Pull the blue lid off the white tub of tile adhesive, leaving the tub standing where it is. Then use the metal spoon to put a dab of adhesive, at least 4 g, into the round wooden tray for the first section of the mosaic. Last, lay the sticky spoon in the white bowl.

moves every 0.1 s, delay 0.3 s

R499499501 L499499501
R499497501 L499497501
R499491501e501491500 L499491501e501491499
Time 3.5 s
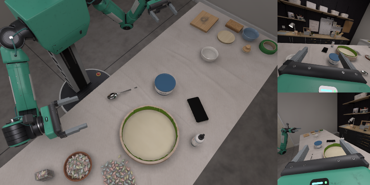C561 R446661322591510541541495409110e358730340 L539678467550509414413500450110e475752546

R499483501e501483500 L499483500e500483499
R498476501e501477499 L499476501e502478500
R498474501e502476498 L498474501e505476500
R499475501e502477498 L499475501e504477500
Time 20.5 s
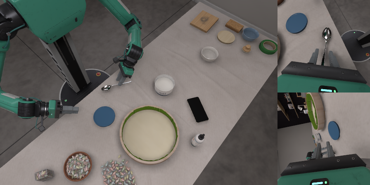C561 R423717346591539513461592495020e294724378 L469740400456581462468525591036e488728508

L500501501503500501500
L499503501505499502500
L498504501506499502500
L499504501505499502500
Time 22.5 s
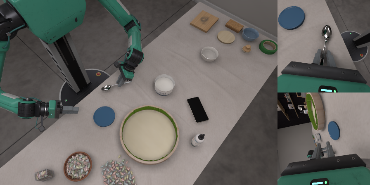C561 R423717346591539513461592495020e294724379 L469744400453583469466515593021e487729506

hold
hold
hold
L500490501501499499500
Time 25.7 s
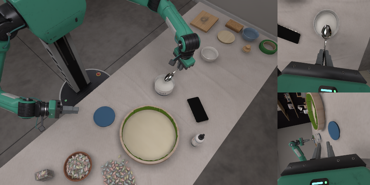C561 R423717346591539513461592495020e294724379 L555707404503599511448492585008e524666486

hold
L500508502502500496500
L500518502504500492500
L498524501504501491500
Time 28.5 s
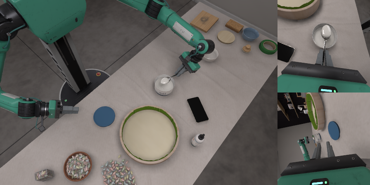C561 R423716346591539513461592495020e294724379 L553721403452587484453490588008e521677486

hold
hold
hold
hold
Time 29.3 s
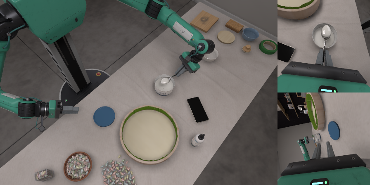C561 R423717346591539513461592495020e294724379 L553721403452587485453490588008e521677486

hold
hold
L494498491500497500500
L488497480501494499500
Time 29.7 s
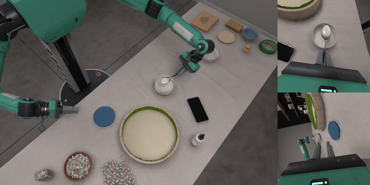C561 R423717346591539513461592495020e294724379 L553721403452587485453490588008e521677486

L483496470502491498500
L481496464502489498500
L479496462502489498500e491502475
L479496461502488497500e490502475
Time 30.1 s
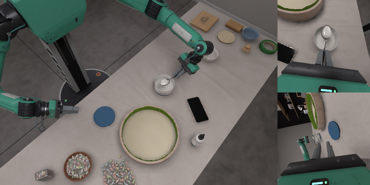C561 R423717346591539513461592495020e294724379 L549720395455588482446489583008e520677482

L479496461502488497500
L478496461502488498500
L478496461502488498500
L478496461502489497500
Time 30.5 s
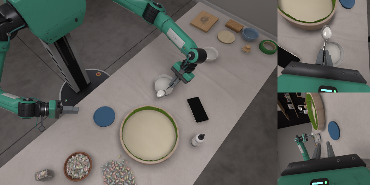C561 R423717346591539513461592495020e294724379 L541719380462590478433489573008e516677472

L481496465502490496500
L484497471502492496500
L487498477504495493500
L489497481507498490500
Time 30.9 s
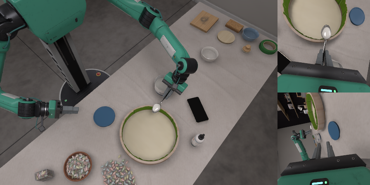C561 R423717346591539513461592495020e294724379 L531718360471592476420490559008e511675460

L490497485509500487500
L492498489509502485500
L494498492509503485500
L495498493509504485500
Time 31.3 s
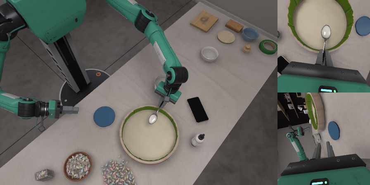C561 R423717346591539513461592495020e294724379 L526717350485598484416496554008e504669448

L495499494509505485500
L494499494508506484500
L495499494507508484500
L496499495506509485500
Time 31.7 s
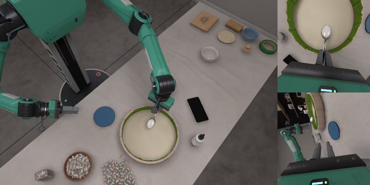C561 R423717346591539513461592495020e294724379 L523717346508600498420507559008e496664439

L496499496505510486500
L495500497504511486500
L496499497503511486500
L496499497503511487500
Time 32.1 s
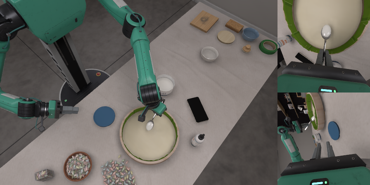C561 R423717346591539513461592495020e294724379 L522717343531595505432519570008e490662433

L497499499503509489500
L498499501502507491500
L499499503501504495500
L501498504
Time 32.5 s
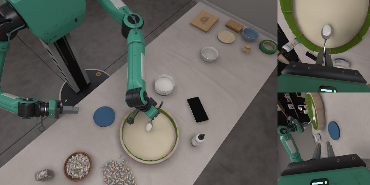C561 R423717346591539513461592495020e294724379 L520717341548587504447526580008e490662433

L502498505500500500500
L502498505
L502498505e501505503
L502498505e501505503
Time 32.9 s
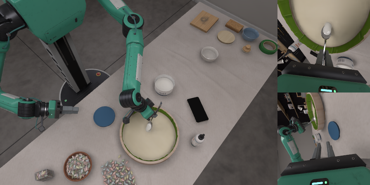C561 R423717346591539513461592495020e294724379 L520717342554584502452528583008e491662434

L502499506
L502498506
L502498505
L502498505
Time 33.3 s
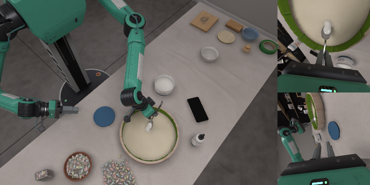C561 R423717346591539513461592495020e294724379 L522717343554584502453528583008e493663436

L501498505
L501498505
L502498505
hold
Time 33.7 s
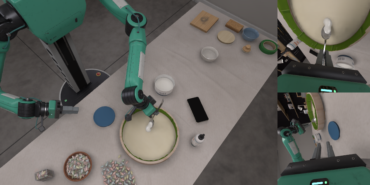C561 R423717346591539513461592495020e294724379 L522716345554584502452528583008e495663437

hold
hold
hold
L500499503
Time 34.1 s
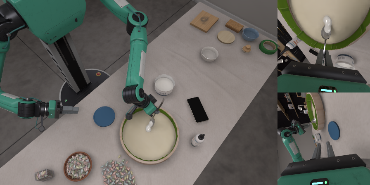C561 R423717346591539513461592495020e294724379 L523716346554584503452528583008e496663438

L500498504
hold
L500498502
hold
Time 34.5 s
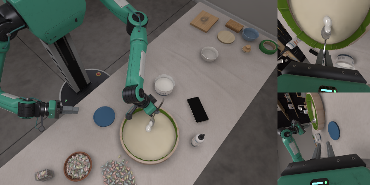C561 R423717346591539513461592495020e294724379 L523716346554584503452528583008e496663438

hold
L498498499503501497500
L496497496507501495500
L495496493510500493500
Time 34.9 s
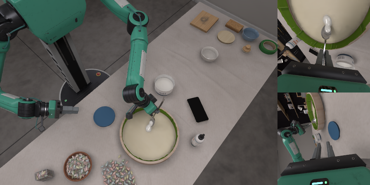C561 R423717346591539513461592495020e294724379 L523716346554584503452528583008e496663438

L494496492511500492500
L496496496509500494500
L498496500506500496500
L501497503503500497500
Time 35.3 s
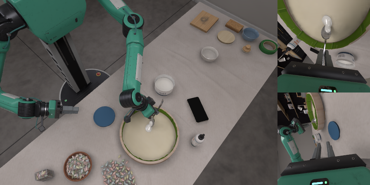C561 R423717346591539513461592495020e294724379 L521715343562577514455520587008e484662429

L501497504502500498500
L501498504
L500498504501500499500
L501498505501500499500
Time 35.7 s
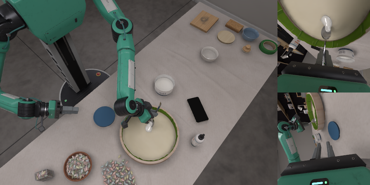C561 R423717346591539513461592495020e294724378 L521714343565573519456517588008e478661425

L501497504501500499500
L501497504
L500498503501500500500
hold
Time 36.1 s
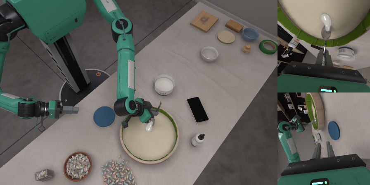C561 R423717346591539513461592495020e294724379 L522714343566572520456516588008e479661425

hold
hold
hold
hold
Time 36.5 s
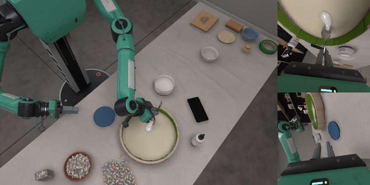C561 R423717346591539513461592495020e294724378 L522713344566572521456515588008e478661425

hold
hold
L501499504497498503500
L503499506493496507500
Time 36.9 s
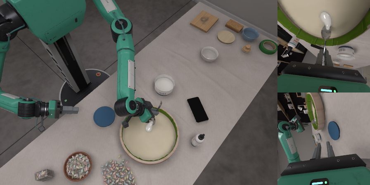C561 R423717346591539513461592495020e294724378 L522713344566572521456515589008e478661425

L505499508491494511500
L505500508490493513500
L504501508489493513500
L503502508488492513500
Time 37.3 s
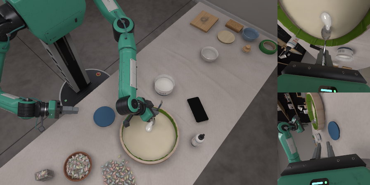C561 R423717346591539513461592495020e294724378 L523714345560578518451517586008e484660428

L503502508489492514500
L503502507489493514500
L503502507489493514500
L502502507489493514500
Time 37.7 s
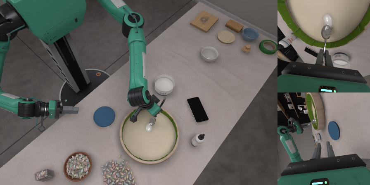C561 R423717346591539513461592495020e294724379 L525715348539592509437519575008e494661436

L502502506490493515500
L502502505490494515500
L501501505490494515500
L501500504490495515500
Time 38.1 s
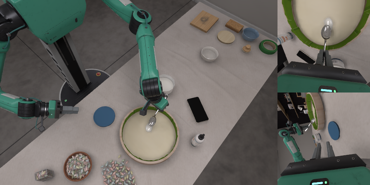C561 R423717346591539513461592495020e294724379 L526717350517598496426516565008e502665445

L501499504491495516500
L501499505492495516500
L501498507492495516500
L503499510492494515500
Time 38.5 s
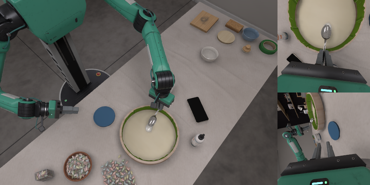C561 R423717346591539513461592495020e294724379 L526718351495598483418506557008e506670451

L506498516492493512500
L510499523494491509500e511518527
L515499533497489506500
L519499541499487503500
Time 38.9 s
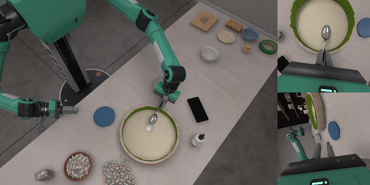C561 R423717346591539513461592495020e294724379 L528718355476592470413494549008e511675460

L523498546499485501500
L525499549499484500500
L525500550500483500500
L525499549500483500500
